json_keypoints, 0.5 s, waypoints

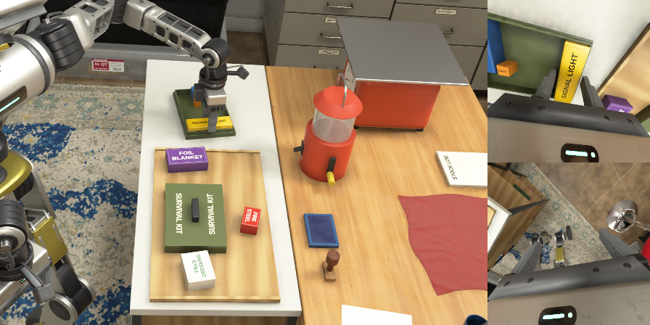R 370 -264 199, 0 0 -100, 0 -100 0, 110. L 264 531 37, 0 0 -100, 69 -73 0, 48. Base. Camera 926 -723 1162, -30 69 -66, 87 48 11
{"right": {"points": [369.7, -263.6, 319.2, 369.8, -198.6, 199.2, 369.8, -328.6, 199.2]}, "left": {"points": [263.8, 530.8, 157.5, 287.6, 506.0, 37.6, 241.0, 555.2, 37.4]}, "base": [0.0, 0.0, 0.000]}

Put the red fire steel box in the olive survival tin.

{"left": {"points": [266.1, 528.8, 171.4, 299.2, 493.7, 51.5, 233.8, 563.6, 51.2]}, "base": [-0.2, 0.0, 0.000]}
